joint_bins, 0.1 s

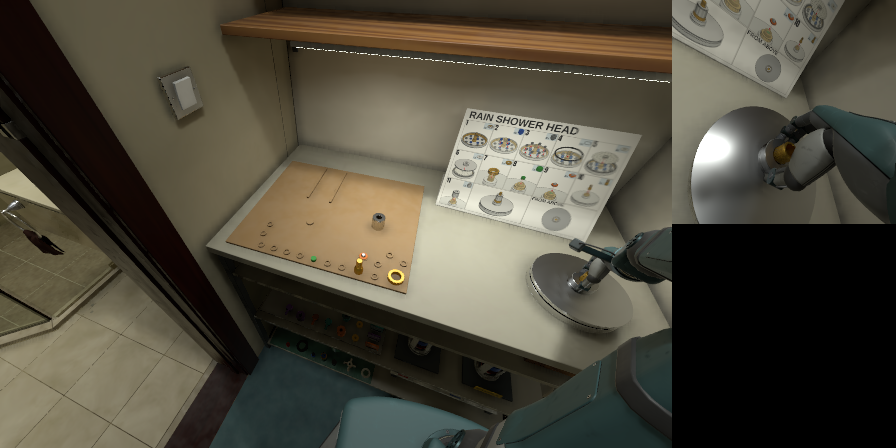R joints 36 9 117 17 0, 480 -289 55, 0 1 -100, 80 -60 -1, 43, tips 15 17 124, 24 75 125, 6 76 126. Torso joints 478. Base. Camera 19 192 581, 68 17 -72, 24 -97 0

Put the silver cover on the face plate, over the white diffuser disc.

128 128 128 128 128 82 127 121 129 129 132 129 128 132 129 128 128 128 128
